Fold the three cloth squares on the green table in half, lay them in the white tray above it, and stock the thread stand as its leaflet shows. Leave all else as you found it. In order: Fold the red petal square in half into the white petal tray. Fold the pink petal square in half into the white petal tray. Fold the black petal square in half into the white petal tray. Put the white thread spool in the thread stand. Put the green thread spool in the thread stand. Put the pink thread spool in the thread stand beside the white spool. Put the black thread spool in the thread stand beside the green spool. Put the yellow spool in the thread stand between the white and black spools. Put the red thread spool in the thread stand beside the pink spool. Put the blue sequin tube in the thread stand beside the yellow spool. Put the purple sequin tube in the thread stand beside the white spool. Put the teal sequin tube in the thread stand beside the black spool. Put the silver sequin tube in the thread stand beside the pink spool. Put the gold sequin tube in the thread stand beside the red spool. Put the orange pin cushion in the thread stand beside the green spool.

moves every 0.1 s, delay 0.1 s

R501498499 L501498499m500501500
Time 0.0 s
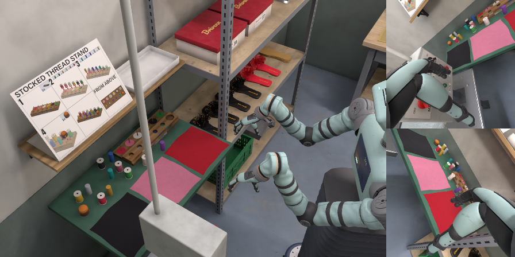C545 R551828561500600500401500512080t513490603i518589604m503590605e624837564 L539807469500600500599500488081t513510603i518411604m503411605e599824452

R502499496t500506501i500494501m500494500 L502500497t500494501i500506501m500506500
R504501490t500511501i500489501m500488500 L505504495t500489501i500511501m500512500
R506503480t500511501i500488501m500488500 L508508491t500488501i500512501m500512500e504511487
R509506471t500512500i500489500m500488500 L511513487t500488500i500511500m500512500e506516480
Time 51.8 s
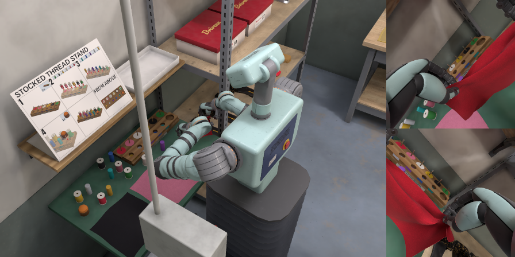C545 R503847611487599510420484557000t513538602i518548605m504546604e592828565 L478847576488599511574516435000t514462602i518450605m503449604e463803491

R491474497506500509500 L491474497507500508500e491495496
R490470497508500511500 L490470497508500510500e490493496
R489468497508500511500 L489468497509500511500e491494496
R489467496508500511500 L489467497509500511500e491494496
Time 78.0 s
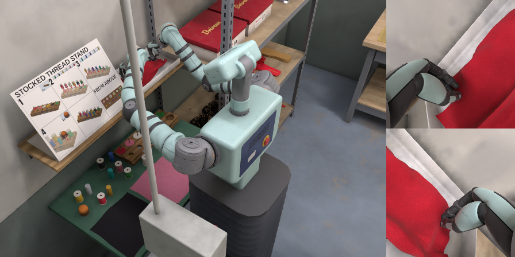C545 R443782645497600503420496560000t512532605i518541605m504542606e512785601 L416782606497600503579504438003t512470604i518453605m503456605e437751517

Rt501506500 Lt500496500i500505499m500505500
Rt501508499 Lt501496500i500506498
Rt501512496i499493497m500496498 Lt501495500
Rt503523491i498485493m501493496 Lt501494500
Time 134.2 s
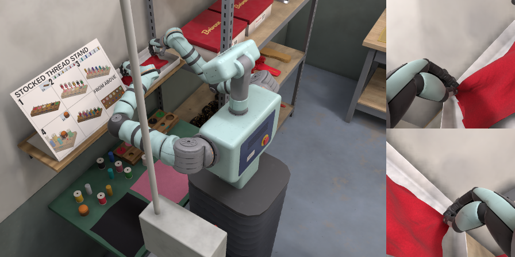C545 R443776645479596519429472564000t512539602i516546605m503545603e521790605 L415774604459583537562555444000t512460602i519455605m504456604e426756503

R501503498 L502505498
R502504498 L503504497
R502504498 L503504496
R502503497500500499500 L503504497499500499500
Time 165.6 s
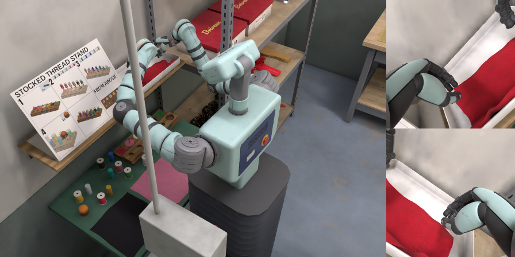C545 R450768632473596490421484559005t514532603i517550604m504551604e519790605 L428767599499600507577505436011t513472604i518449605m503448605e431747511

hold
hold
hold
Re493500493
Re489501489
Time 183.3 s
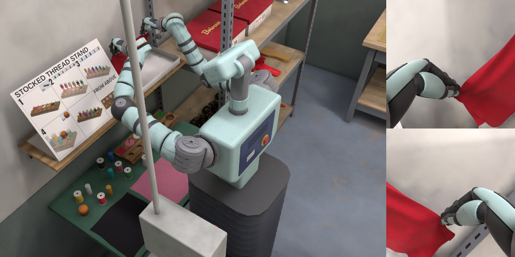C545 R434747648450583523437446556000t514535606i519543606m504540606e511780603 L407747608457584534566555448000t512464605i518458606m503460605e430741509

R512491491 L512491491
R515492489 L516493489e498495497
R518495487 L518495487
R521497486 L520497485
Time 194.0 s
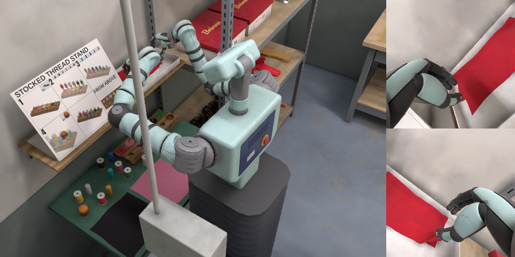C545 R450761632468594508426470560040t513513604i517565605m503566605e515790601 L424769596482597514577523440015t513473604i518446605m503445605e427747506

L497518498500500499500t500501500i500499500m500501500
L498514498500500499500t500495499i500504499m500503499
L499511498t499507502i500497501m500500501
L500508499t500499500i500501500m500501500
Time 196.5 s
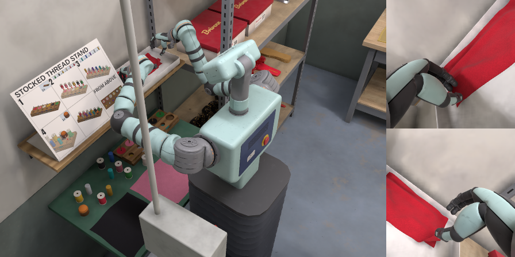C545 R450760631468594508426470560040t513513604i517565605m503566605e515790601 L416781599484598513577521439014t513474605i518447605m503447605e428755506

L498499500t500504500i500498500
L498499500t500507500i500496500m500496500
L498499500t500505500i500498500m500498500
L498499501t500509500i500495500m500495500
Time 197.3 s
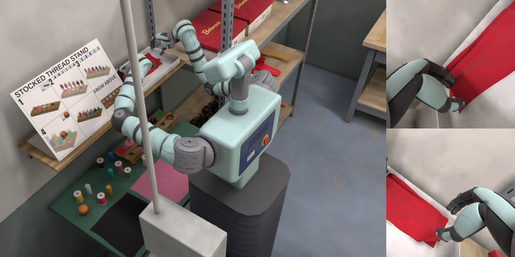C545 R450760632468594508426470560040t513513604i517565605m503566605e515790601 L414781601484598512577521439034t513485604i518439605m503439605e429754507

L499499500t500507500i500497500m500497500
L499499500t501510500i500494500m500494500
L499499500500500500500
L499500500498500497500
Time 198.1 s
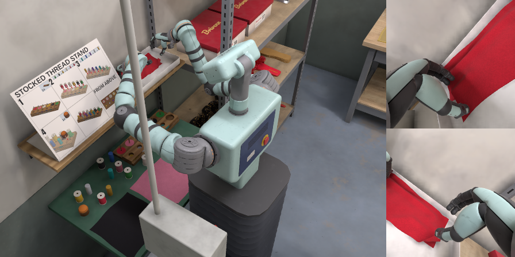C545 R450760632468594508426470560040t513513604i517565605m503566605e515790601 L413781602493600506578510439051t513495604i518432605m503431605e431753510

L500501499496500495500t500491500i500505499m500503499
L501501499498500496500t501481499i500511499m500506499
L500500498499500498500t502473496i499516497m500509498
L500500498499500499500t501481497i500512498m500507499
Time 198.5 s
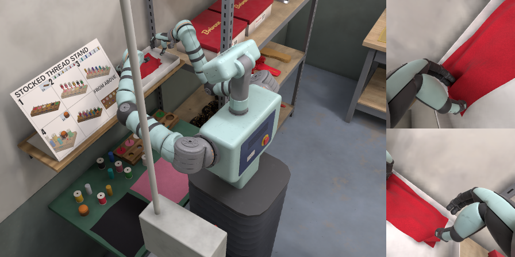C545 R450760632468594508426470560040t513513604i517565605m503566605e515790601 L413782602500600500579501438035t513484604i518438605m503435604e433751513

Lt500491498m500505500
L502499498t499503501i500499501m500501501
L503499497t499509503i500493502m500498502
L503499496t499513503i500490502m500495502
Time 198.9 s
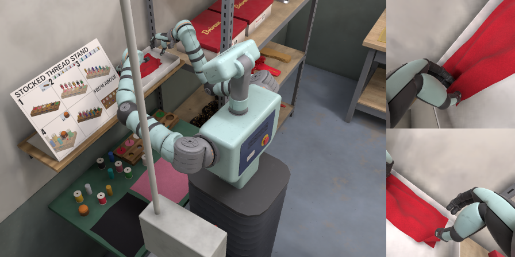C545 R450761632468594508426470560040t513513604i517565605m503566605e515790601 L413782602500600500579500438016t513473602i518446604m503441604e434751513

L503499496t499508501i500493501m500498501
L503500497t500504500i500496501m500499501
L502500497t500499500i500501501m500502501
L502500496t500494499i500502500m500501500
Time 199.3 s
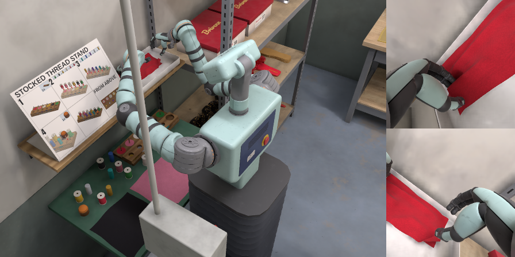C545 R450760631468594508426470560040t513513604i517565605m503566605e515790601 L414782601500600500579500438031t513482604i517439605m503438605e433752513

L503500496t501485497i500508498m500504499
L503501497t502477493i500514496m500507498
L503500497t500500501i500504500m500504500
L504499496t499506503i500500502m500503502
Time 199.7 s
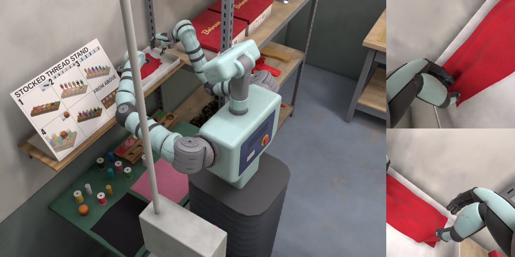C545 R450761632468594508426470560040t513513604i517565605m503566605e515790601 L415782600500600500579500438007t514465601i518448603m503444604e432752512

Lm500502502
L502500497t500496499i500502499m500501500
Lt502483494i500510496m500505498
L502500498t502484495i500509497m500505498
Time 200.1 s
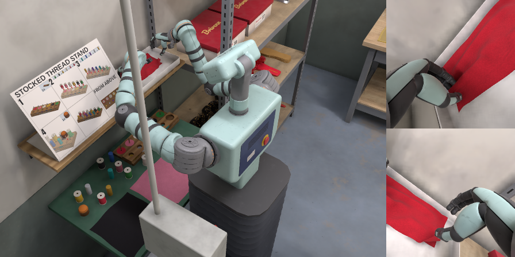C545 R450760631468594508426470560040t513513604i517565605m503566605e515790601 L416782600500600500579500438011t513471604i517448604m503446605e432752511

L504499497t501492498i500505499m500503500
L506499495t500499500i500502500m500500501
L506499494t499501501i500501500
L506499495t499502501
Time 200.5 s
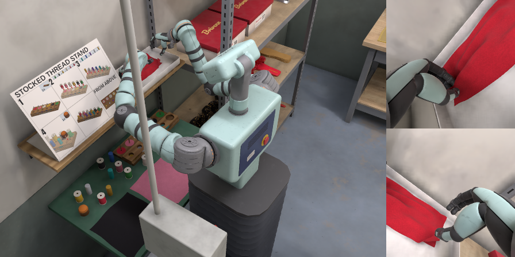C545 R450760632468594508426470560040t513513604i517565605m503566605e515790601 L418782599500600500579500438002t514464602i518451604m503449604e431752511

L505500495t499503501i500500501
L504500496
L503500497t500502501
L502500498t500502501
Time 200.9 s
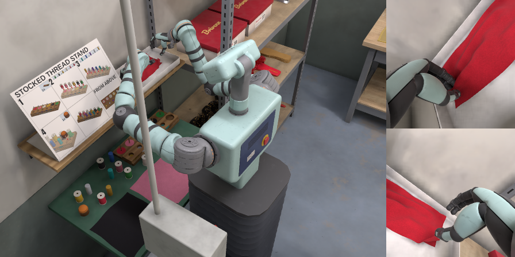C545 R450760631468594508426470560040t513513604i517565605m503566605e515790601 L419782597500600500579500438006t513468603i518450605m503449604e430753509

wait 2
L501498499t500501500i500499500m500499501
L501496498t500504500i500497500m500498501
L502492498t500507500i500494500m500496500
L502488498t500508500i500494500m500496500
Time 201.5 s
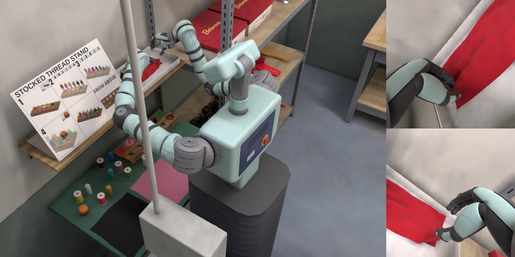C545 R450761632468594508426470560040t513513604i517565605m503566605e515790601 L419781597500600500579500438009t513470604i518449605m503448605e430752509

L501486498
L502484498m500498500
L504483497502500502500t500507500i500493500m500493500e499489499
L505482496503500504500t500509500i500491500m500490500
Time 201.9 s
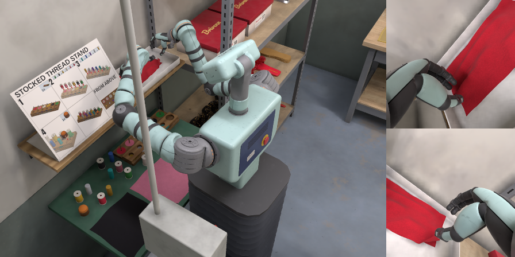C545 R450760632468594508426470560040t513513604i517565605m503566605e515790601 L420776597500600500579500438021t513478604i518444605m503444605e430750510

L508478495505500507500m500492500
L512476494506500508500
L512477493506500509500
L512478494506500508500
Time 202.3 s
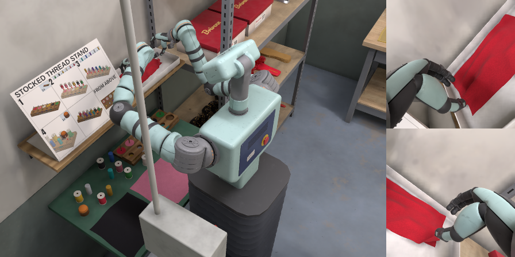C545 R450761632468594508426470560040t513513604i517565605m503566605e515790601 L423768596491599507578511439038t512486604i518435605m503435605e428745507

L509483495505500506500
L506490497503500504500
L503494498
hold
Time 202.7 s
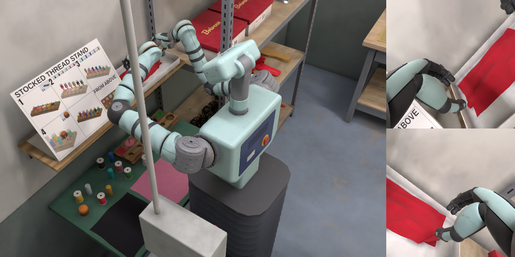C545 R450760631468594508426470560040t513513604i517565605m503566605e515790601 L426761594481597515576524440039t513487604i518435605m503434605e427742505

hold
hold
hold
B492499499
B479497499
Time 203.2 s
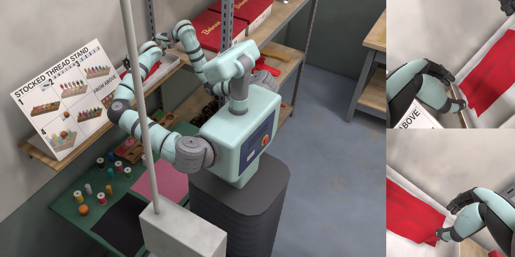C545 R450760632468594508426470560040t513513604i517565605m503566605e515790601 L426760594481597514576524440039t513487604i518435605m503434605e428742505

B473495499
B479496499
hold
hold
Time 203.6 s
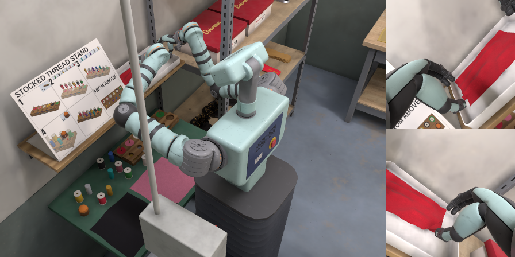C545 R460760626467594508427469561040t513513604i517565605m503566605e523790596 L436759589481597515576524440039t513487604i518435605m503434605e435742501

hold
L487505505500500499500
hold
hold
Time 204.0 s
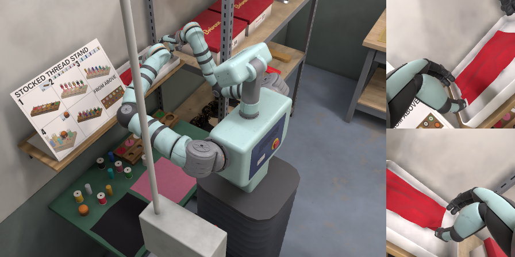C545 R457761628468594508426470561040t513513604i517565605m503566605e524789596 L434761591482597514576523440039t513487604i518435605m503434605e436742501

hold
hold
hold
hold
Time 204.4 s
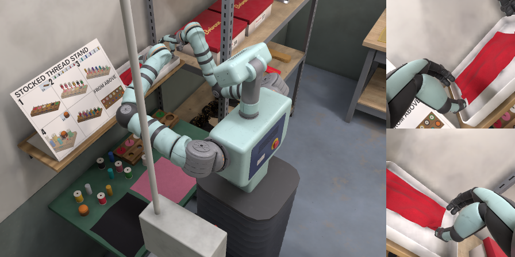C545 R460760627467594508427469561040t513513604i517565605m503566605e524790596 L436760590481597515576524440039t513487604i518435605m503434605e436742501

R501502497501500500500t500496500i500505500m500504500 L499501497t500505500i500495500m500496500
R510503490503500502500t500493500i500507500m500507500 L505500491t500507500i500493500m500493500
R521504482505500503500 L512500483500499500500
R529507477507500503500 L517501478
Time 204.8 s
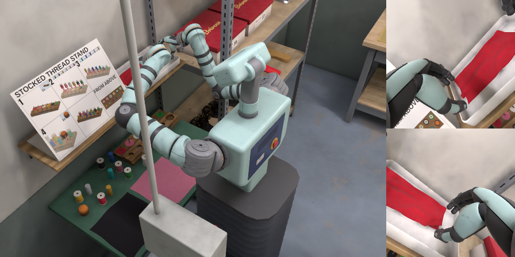C545 R460762626467594510427468560046t512510604i517569605m503569605e525792595 L435761589481597515576524440046t512490604i518431605m503431605e435742500

R529512475506499502500e521527493 L517502477500499500500
R525518478505499501500e528524500 L515503479i500499500
R516527484503499497500e528521500 L510504484499499499500
R508535488500498493500 L506505489498499498500
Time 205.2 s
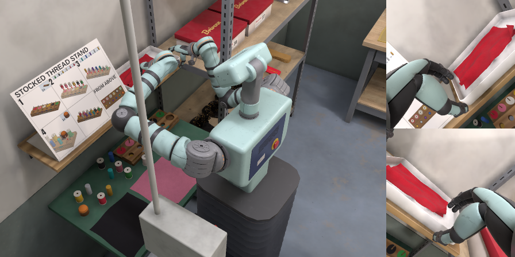C545 R472767616463591519428459556053t512506604i517572605m503573605e534804592 L442762580481597515577525441053t512493604i518428605m503428605e432741496

R503538490498498491500 L504504491
R501539491497498491500 L505505491499500499500
R501539489497498491500 L505504492499500499500
R501538486497498492500 L505503492499500498500
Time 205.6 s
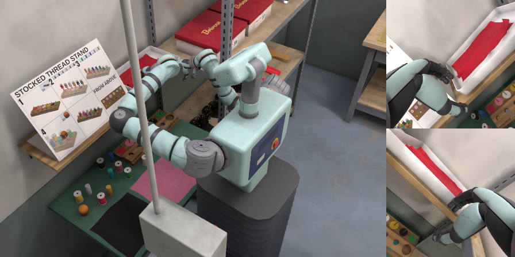C545 R474784612473595516422469555053t512506604i517572605m503573605e543812589 L444765576482598513578522441053t512493604i518427605m503428605e431741493

R500536483497499493500 L504502494
R499535480497500494500 L502502496499499499500
R498535478497500495500 L502502497
R497535477497500496500 L502502497
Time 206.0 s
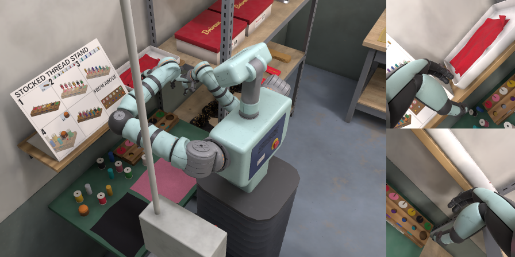C545 R474801605484598512419480555053t512506604i517572605m503573605e549818583 L446767573484598512578520441053t512493604i518427605m503428605e430741492

R498534477497500496500 L502502497500500499500
R498534477497500496500e513507493 L502502496
R498534477497500496500e513504499 L502501496499499499500
R498534477497500496500e511504499 L502501497
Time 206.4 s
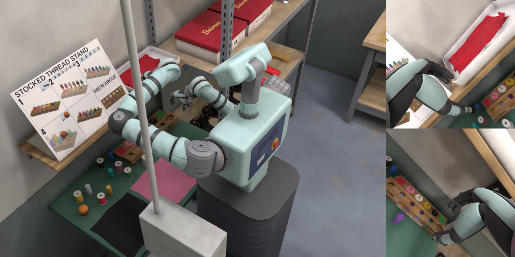C545 R472817595490599507418487556053t512506604i517572605m503573605e554822577 L446768572485598511579519441053t512493604i518427605m503428605e430742492

R498534477497499496500e510503498 L503502498
R498534477497499497500e508503495 L502503498500500499500
R498533475498500498500e506504492 L502502498499500499500
R498532474498500498500 L502502497
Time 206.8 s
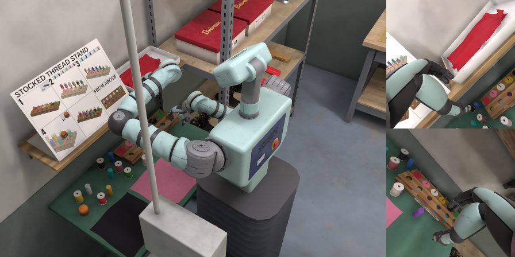C545 R471833585496600503417495556053t512506604i517572605m503573605e559824576 L447770572486599510580517442053t512493604i518427605m503428605e430742492

R498532474499500498500 L502502497500500499500
R497532473499500498500e502503492 L502503498500500499500
R497531473e499499502 L502503499499500499500
R498531475498500499500e498499502 L502502499
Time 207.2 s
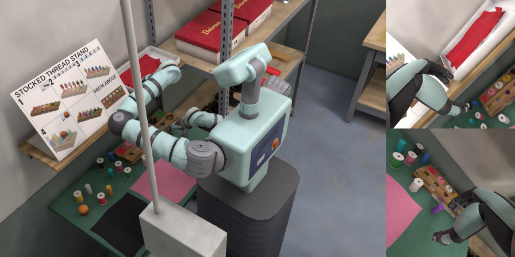C545 R470848573499600502417498556053t512506604i517572605m503573605e560826571 L447771571488599510580516442053t512493604i518427605m503428605e430743492

R499530476498500498500e497501495 L502502499
R499527477 L501502499500500499500
R499520483499500499500 L501501498
R499512489 L501500498
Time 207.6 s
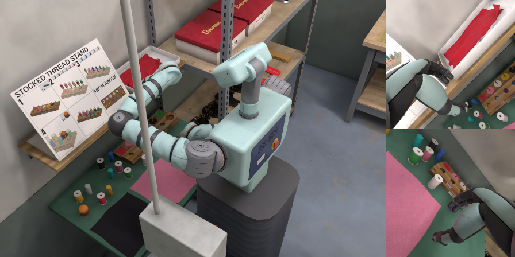C545 R468862563501600500417501556053t512506604i517572605m503573605e559826569 L448773571489599509580514442053t512493604i518427605m503428605e430743492

R500505494 L502499499499500500500
hold
hold
hold
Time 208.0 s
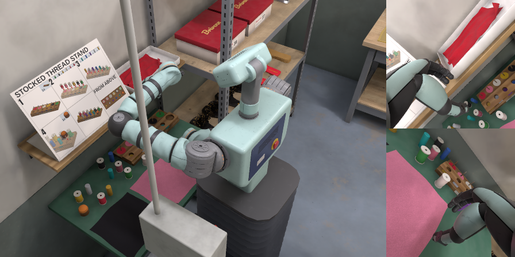C545 R468866560502600499417502556053t512506604i517572605m503573605e559827568 L448773571489599508580513442053t512493604i518427605m503428605e430743492

hold
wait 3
L502499499
hold
hold
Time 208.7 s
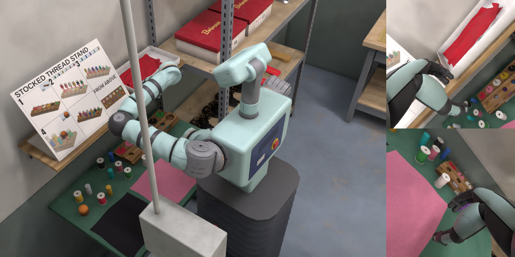C545 R468866560502600499417502556053t512506604i517572605m503573605e559827568 L448774571489599508580513442053t512493604i518427605m503428605e430743492

hold
R501502499
R502506499
R504512500
R505518500
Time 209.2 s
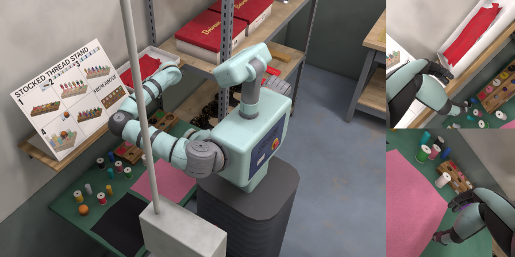C545 R468868560502600499417502556053t512506604i517572605m503573605e559827568 L448774571489599508580513442053t512493604i518427605m503428605e430743492

R505521500
R506522499
R505521499e501499505
R504519500
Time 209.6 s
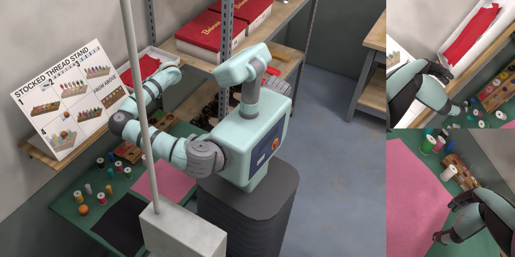C545 R470877560502600499417502556053t512506604i517572605m503573605e561827568 L448773571489599508580513442053t512493604i518427605m503428605e430743492

R504516500
R503512500
R502509500
R501507499
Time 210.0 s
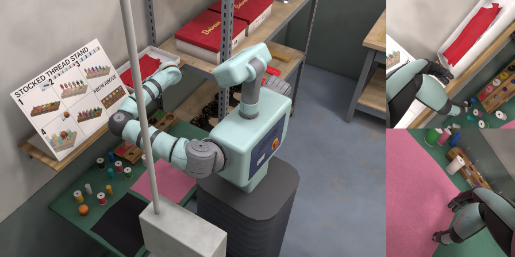C545 R472885560502600499417502556053t512506604i517572605m503573605e561827569 L448774571489599508580513442053t512493604i518427605m503428605e430743492

R501505499
R501503500
R500502500
hold
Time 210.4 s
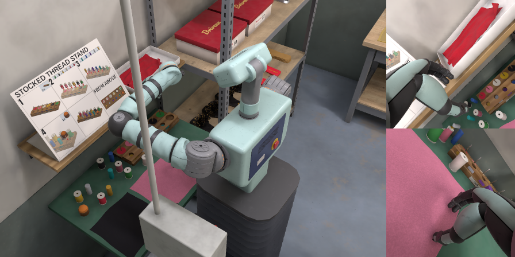C545 R472888560502600499417502556053t512506604i517572605m503573605e560827569 L448773571489599508580513442053t512493604i518427605m503428605e430743492

R501500499
hold
Rm500501501
hold
R501500500
R502500501 L502502499
R504500504 L503507498
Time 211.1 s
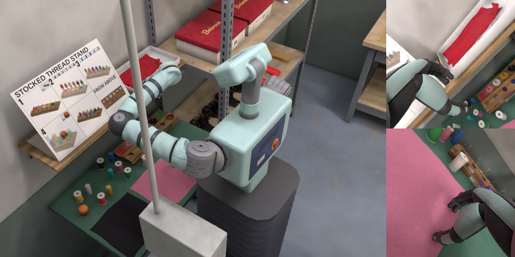C545 R472888560501600499417501556053t512506604i517572605m503572605e560827569 L448773571489599508580513442053t512493604i518427605m503428605e430743492

R507500508m500502501 L505513497500500499500
R510500511 L507519496
R511501512500500500500 L508522496499500499500
R512501513 L509524495e501517502
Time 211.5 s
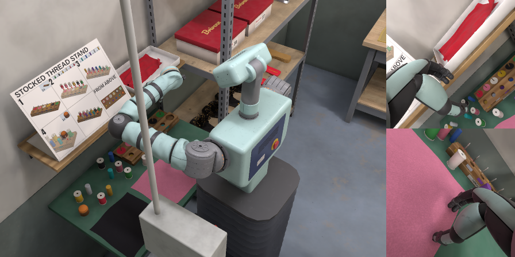C545 R474888563501600499417501556054t512506604i517572605m504573605e563827571 L450780569490599508580513442053t512493604i518427605m503428605e430747492

R513501514m498500500 L509526495499500499500
R512501515 L509528495499500498500
R512501516 L511532495499499498500
R513500517e510496514 L511536494499499498500
